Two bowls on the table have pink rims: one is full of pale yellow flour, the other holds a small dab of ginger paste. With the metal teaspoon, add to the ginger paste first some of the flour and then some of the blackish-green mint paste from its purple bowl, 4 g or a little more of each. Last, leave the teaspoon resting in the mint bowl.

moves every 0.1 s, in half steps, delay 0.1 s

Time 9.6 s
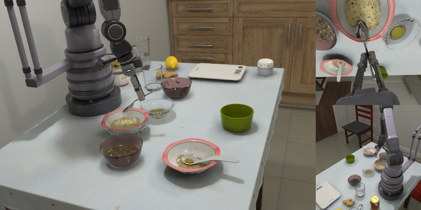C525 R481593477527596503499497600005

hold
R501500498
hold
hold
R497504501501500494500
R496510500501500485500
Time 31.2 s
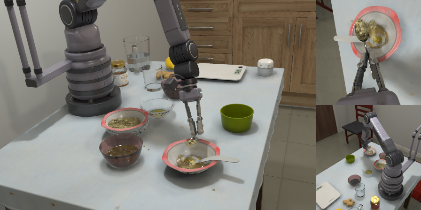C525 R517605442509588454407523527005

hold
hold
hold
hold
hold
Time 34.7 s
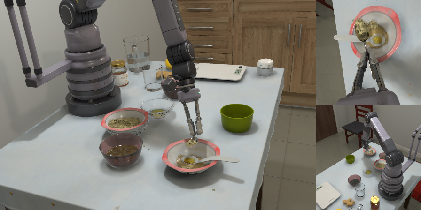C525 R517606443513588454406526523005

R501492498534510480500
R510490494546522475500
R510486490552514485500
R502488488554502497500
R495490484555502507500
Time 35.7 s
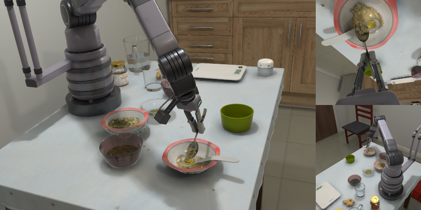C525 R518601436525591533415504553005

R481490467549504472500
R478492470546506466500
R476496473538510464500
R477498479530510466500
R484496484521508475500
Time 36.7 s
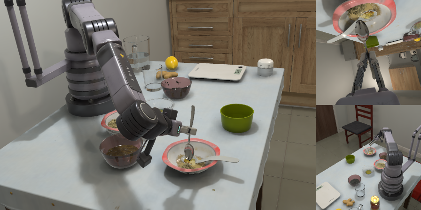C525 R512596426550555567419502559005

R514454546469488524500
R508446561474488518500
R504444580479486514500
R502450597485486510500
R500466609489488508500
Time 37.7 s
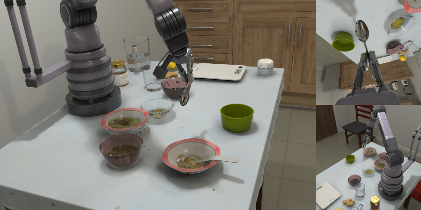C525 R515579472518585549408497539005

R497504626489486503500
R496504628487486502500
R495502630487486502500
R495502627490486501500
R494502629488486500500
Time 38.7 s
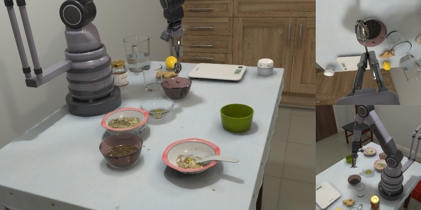C525 R511583539504595531401500514005

R497546573495492502500
R497544555495494502500
R498532538496496500500
R498522524499496497500
R499512511
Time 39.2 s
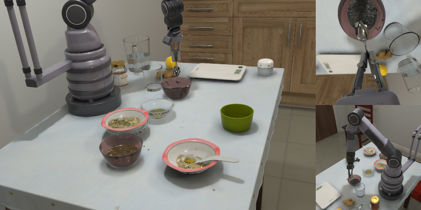C525 R510594557502597525400500506005

hold
hold
hold
hold
hold
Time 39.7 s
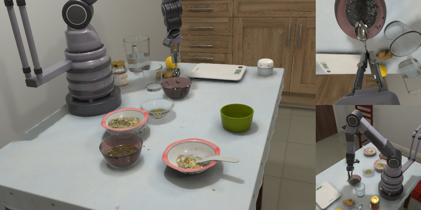C525 R509595558502597526400501505005

hold
hold
hold
hold
hold
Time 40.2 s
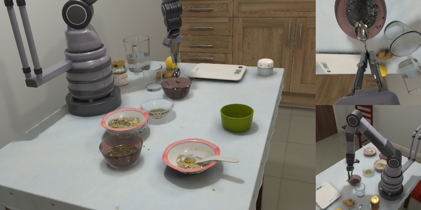C525 R510595558502597526400501505005

hold
hold
hold
hold
hold
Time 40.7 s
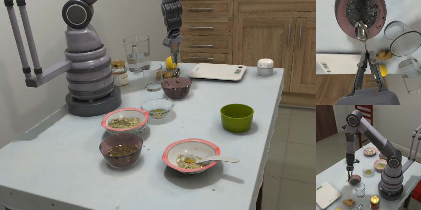C525 R510595558502597526400501505005

hold
hold
hold
hold
hold
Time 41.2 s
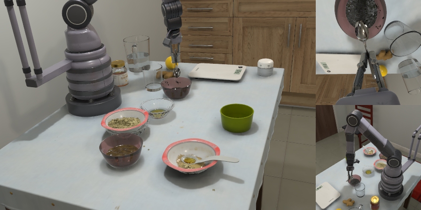C525 R509595558502597526400501505005

hold
hold
hold
hold
hold
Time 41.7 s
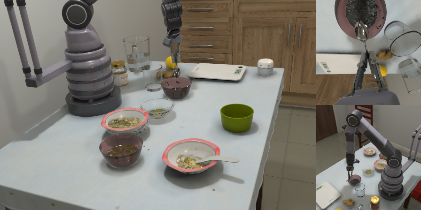C525 R509595558502597526400501505005

hold
hold
hold
hold
hold
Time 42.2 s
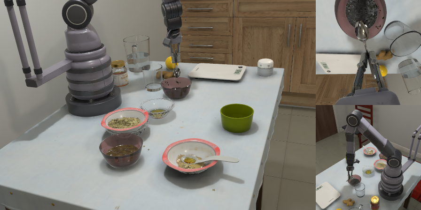C525 R509595558502597526400501505005

hold
hold
hold
hold
hold
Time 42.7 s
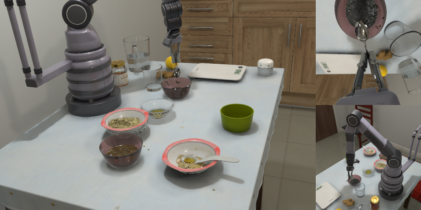C525 R509595558502597526400501505005

hold
hold
hold
hold
hold
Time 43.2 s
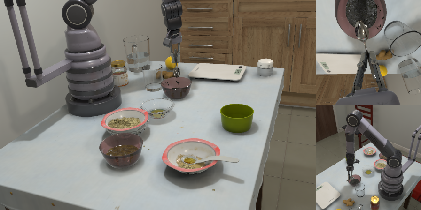C525 R509595558502597526400501505005

hold
hold
hold
hold
hold
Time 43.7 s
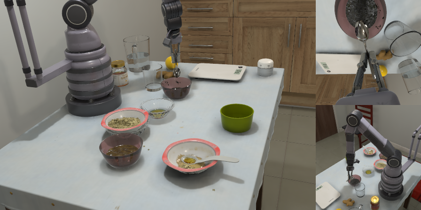C525 R509595558502597526400501505005

hold
hold
hold
hold
hold
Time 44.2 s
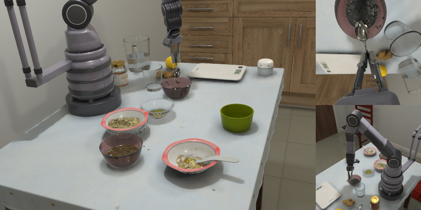C525 R509595558502597526400501505005

hold
hold
hold
hold
hold
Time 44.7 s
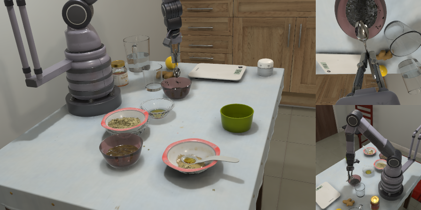C525 R509595558502597526400501505005

hold
hold
hold
hold
hold
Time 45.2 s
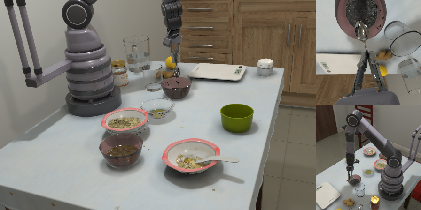C525 R509595558502597526400501505005

hold
hold
hold
hold
hold
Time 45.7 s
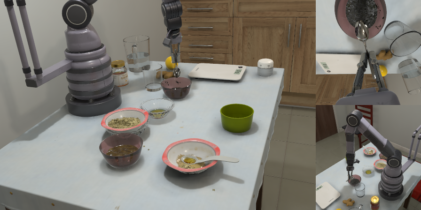C525 R509595558502597526400501505005

hold
hold
hold
hold
hold
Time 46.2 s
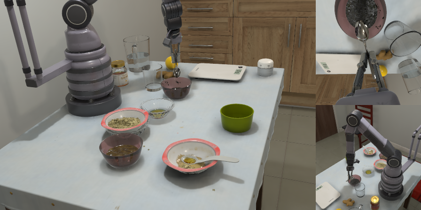C525 R509595558502597526400501505005

hold
hold
hold
hold
hold
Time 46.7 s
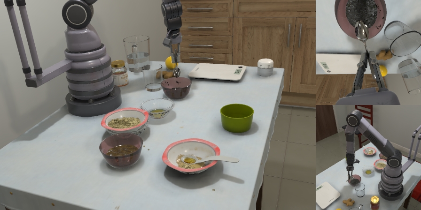C525 R509595558502597526400501505005

hold
hold
hold
hold
hold
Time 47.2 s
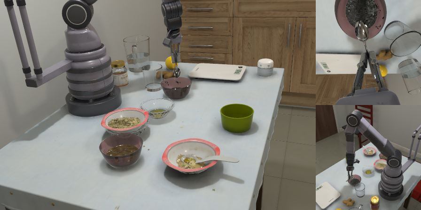C525 R509595558502597526400501505005

hold
hold
hold
hold
hold
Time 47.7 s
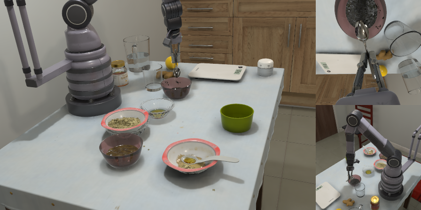C525 R509595558502597526400501505005

hold
hold
hold
hold
hold
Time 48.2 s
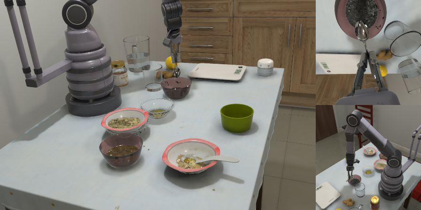C525 R509595558502597526400501505005

hold
hold
hold
hold
hold
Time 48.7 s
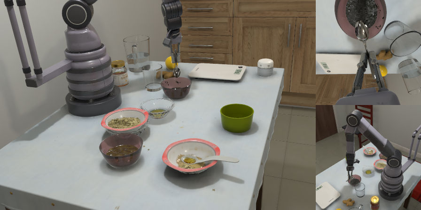C525 R509595558502597526400501505005

hold
hold
hold
hold
hold
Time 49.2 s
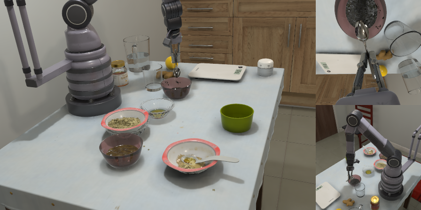C525 R509595558502597526400501505005

hold
hold
hold
hold
hold
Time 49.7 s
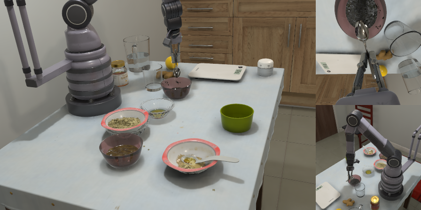C525 R509595558502597526400501505005

hold
hold
hold
hold
hold
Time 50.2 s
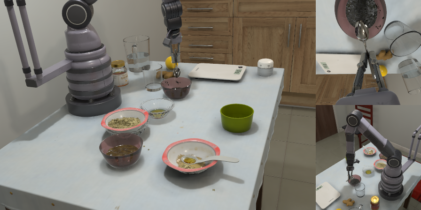C525 R509595558502597526400501505005

hold
hold
hold
hold
hold
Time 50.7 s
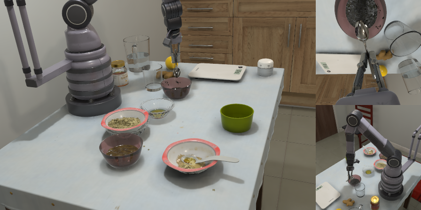C525 R509595558502597526400501505005

hold
hold
hold
hold
hold
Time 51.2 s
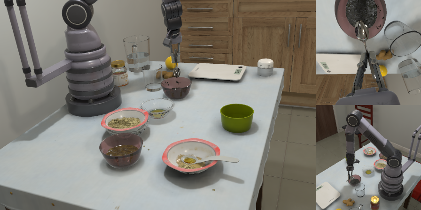C525 R509595558502597526400501505005

hold
hold
hold
hold
hold
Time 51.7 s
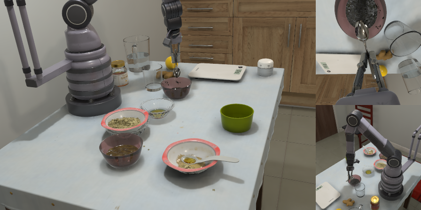C525 R509595558502597526400501505005

hold
hold
hold
hold
hold
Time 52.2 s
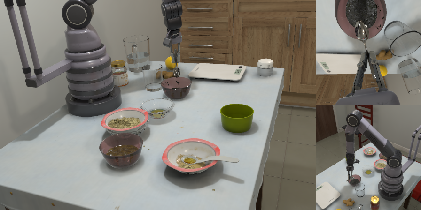C525 R509595558502597526400501505005

hold
hold
hold
hold
hold
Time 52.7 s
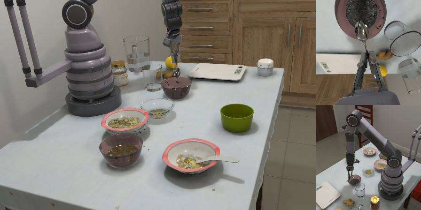C525 R509595558502597526400501505005

hold
hold
hold
hold
hold
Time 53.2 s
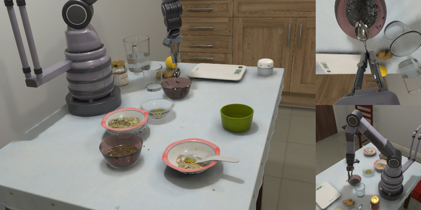C525 R509595558502597526400501505005

hold
hold
hold
hold
hold
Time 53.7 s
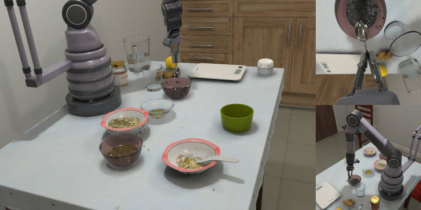C525 R509595558502597526400501505005

hold
hold
hold
hold
R496516491517500502500
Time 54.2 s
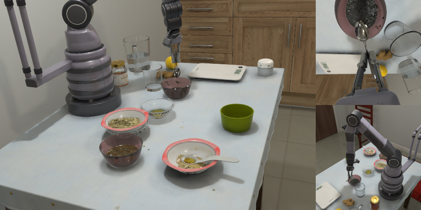C525 R509595558502597526400501505005

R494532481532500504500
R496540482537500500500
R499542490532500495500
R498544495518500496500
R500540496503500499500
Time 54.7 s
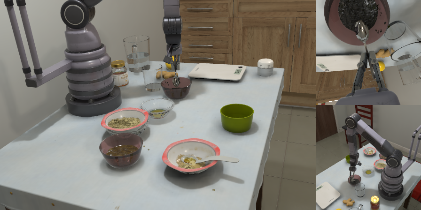C525 R509603555502588548400499505005

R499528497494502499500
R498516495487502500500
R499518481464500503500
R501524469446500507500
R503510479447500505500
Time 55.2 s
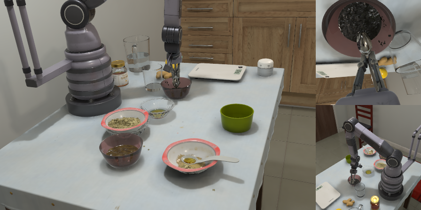C525 R508610553502592538400500505000

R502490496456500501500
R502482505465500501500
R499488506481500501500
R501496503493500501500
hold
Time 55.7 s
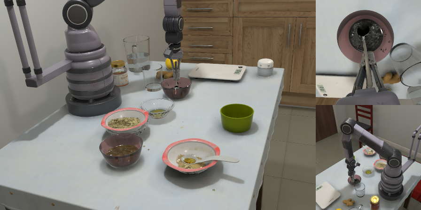C525 R509609551499600503400499505000

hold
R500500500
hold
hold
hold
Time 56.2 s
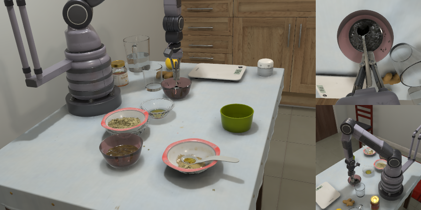C525 R509609551499600502400499505000

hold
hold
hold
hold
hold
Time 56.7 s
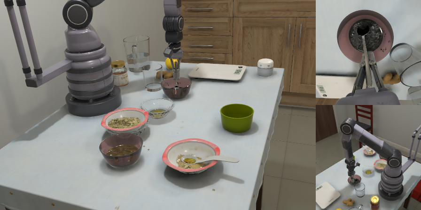C525 R509609551499600503400499505000

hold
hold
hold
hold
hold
